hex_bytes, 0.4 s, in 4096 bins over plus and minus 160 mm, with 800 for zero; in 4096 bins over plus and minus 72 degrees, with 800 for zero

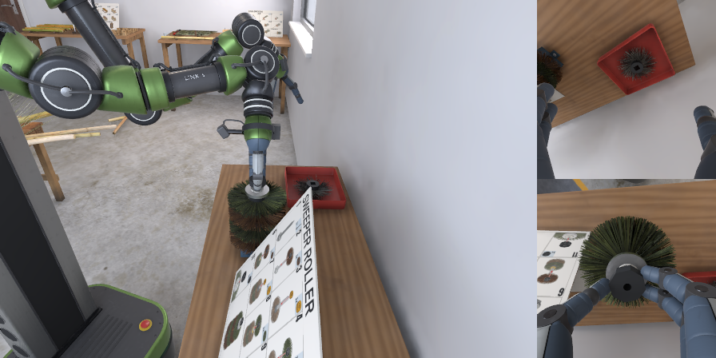R -13 387 603, 0 100 0, -3 0 100, 31, tips 0 -25 145, 12 24 146, -12 23 146. L 59 328 908, 29 93 -24, 63 0 78, 126, tips 0 84 140, 12 -83 141, -12 -83 141. Base. Camera 601, 2 54 84, 100 -3 0

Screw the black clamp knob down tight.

7FD8017FC800803756BC480079881280086681380084A80D800800800800800800000800800800800800800800800800800800800
